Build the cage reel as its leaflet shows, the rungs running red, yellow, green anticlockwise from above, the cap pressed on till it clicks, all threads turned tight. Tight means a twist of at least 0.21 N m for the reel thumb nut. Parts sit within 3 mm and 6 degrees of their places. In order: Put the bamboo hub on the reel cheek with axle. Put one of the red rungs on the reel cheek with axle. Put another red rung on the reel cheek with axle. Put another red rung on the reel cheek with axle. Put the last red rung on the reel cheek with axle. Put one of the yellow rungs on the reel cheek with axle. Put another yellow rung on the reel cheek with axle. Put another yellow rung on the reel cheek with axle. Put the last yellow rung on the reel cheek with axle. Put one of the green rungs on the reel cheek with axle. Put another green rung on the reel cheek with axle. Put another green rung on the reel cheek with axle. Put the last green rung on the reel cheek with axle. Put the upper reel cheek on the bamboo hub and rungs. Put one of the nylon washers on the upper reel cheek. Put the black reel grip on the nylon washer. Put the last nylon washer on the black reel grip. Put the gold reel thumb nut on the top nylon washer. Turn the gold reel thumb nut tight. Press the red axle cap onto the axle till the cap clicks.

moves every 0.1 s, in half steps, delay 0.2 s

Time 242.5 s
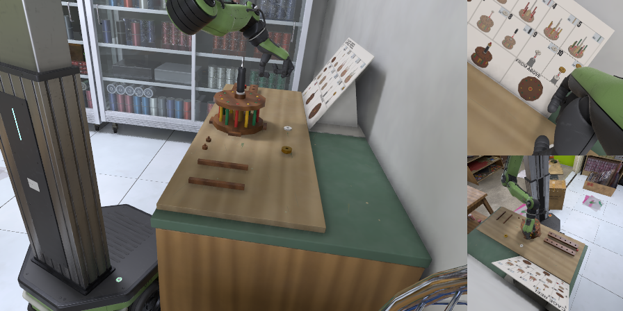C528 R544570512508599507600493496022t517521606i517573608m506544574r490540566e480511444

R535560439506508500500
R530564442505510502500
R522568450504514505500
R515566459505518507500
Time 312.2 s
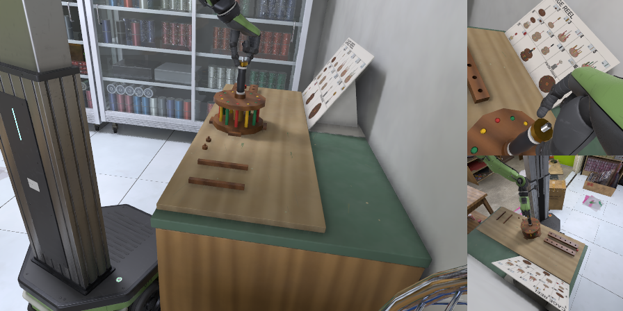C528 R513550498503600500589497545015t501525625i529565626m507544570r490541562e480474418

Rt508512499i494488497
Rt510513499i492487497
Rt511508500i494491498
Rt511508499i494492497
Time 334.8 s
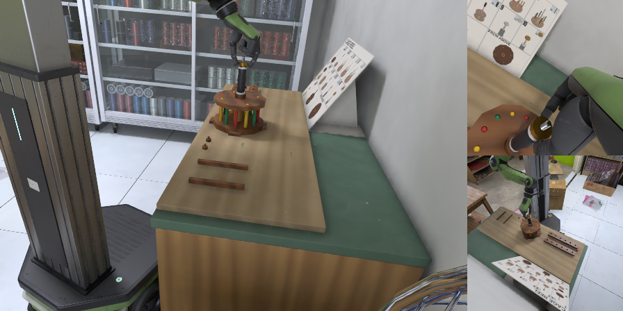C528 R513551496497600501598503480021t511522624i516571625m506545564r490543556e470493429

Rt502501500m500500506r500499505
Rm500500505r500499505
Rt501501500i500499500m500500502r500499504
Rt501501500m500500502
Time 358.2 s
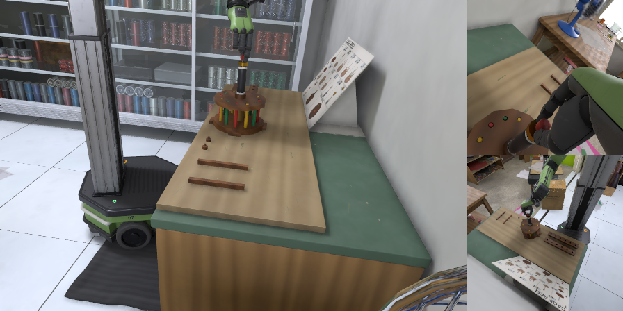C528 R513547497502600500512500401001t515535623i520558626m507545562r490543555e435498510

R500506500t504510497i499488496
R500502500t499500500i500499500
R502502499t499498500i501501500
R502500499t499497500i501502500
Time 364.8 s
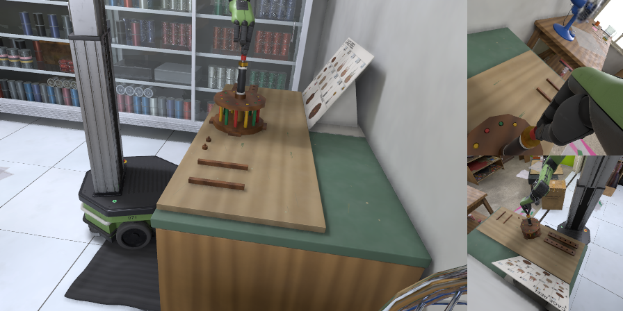C528 R513542496501600498510498401000t514541625i517552626m506543571r490541563e436497509

R481468490492504501500t504520492i504481492
R456470477485506501500t503511496i502490496m500500497r500501497
R435482466483504500500t503510497i501491497m500501498r500501499
R423496457480502498500t504516494i503485494
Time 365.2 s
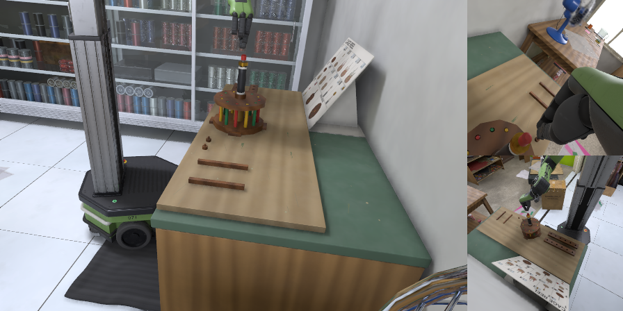C528 R509536494501600492507492401000t513542625i517551625m506543568r490541560e434494505

R418504455480500498500t504519493i503482493r500500499
R421506458482500498500t503515494i502485494m500500499r500501499
R436504470487500498500t502506498i499494498m500500497r500501497
R454504478491498499500t502501499i499499499m500500499r499500500
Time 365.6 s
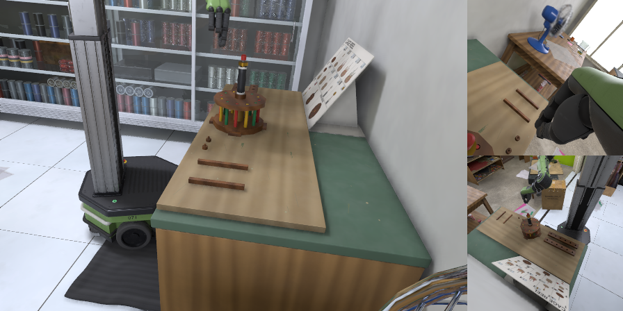C528 R492536484503597478507478403000t513543624i519550626m506544566r490542558e420485493

R474502488494500502500m500500503r500499503
Rt502502499m500500505r500498505
R500500500500500500500t502501499i500503500m500500506r500499505
Ri500503501m500500505r500499504
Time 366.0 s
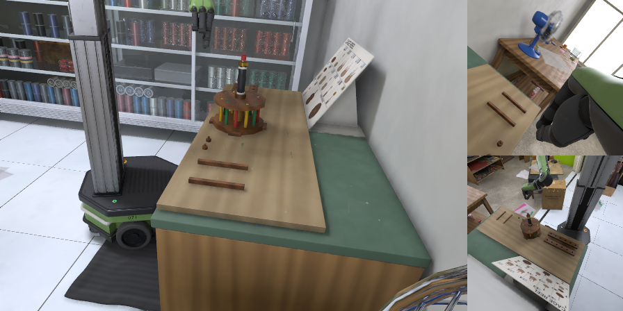C528 R485537481503596473507473404000t513539625i518549625m506544567r490541560e416480489

Rt501503499m500500504r500500503
Rt501505499i500499500
Rt502507498i501496498m500500499r500500499
Rt502508498i501494498
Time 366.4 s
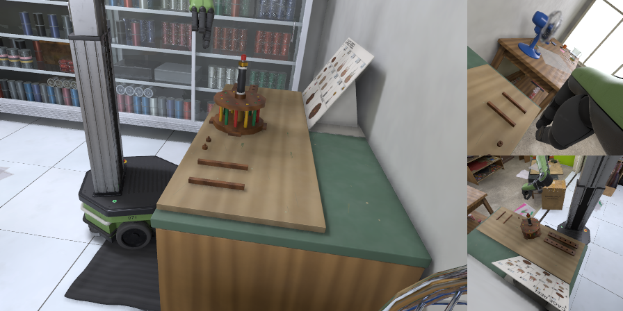C528 R485537481503596473507473404000t513540624i518552626m506544573r490541564e415480489

Rt501498499i500503500m500500499r500500499
Rt501484500i499517501m500500502r500500502
Rt501476500i499524500m500500503r500500503
Ri498521500
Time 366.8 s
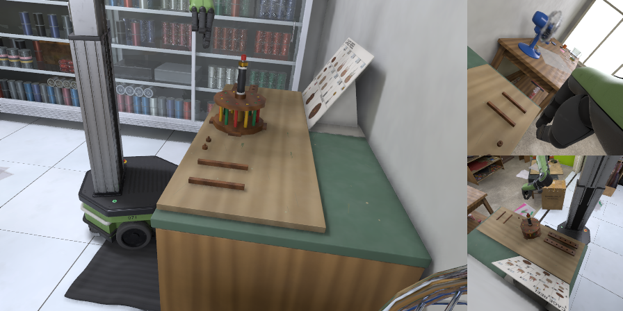C528 R485537481503596473507473404000t514538624i518555626m506544572r490541564e415480489

Rt500489500
Ri498503500
hold
Rt500501500
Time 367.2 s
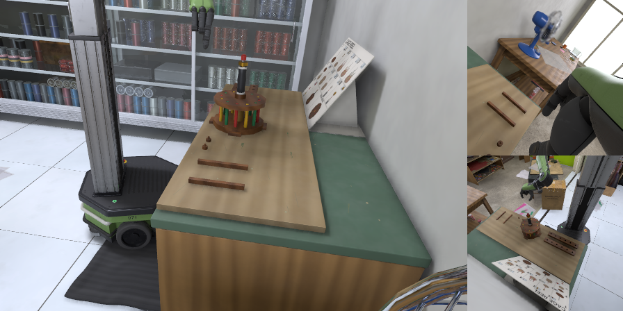C528 R485537481503596473507473404026t514518624i516576626m506544574r490540566e415480489

hold
Rt501501500i500499499
hold
hold
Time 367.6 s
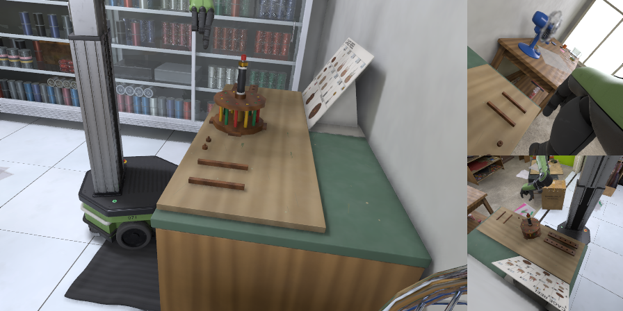C528 R485537481503596473507473404026t515519624i515575626m506544574r490540566e415480489

hold
hold
hold
hold
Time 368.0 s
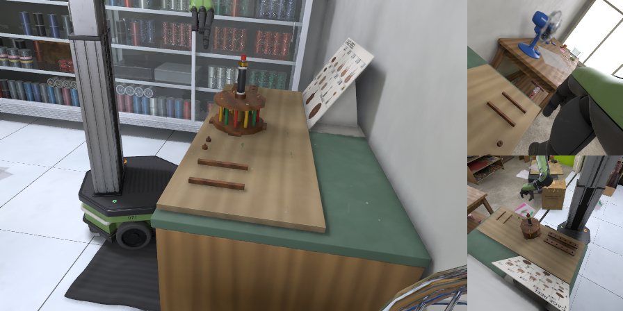C528 R485537481503596473507473404025t515519624i515575625m506544574r490540566e415480489

done
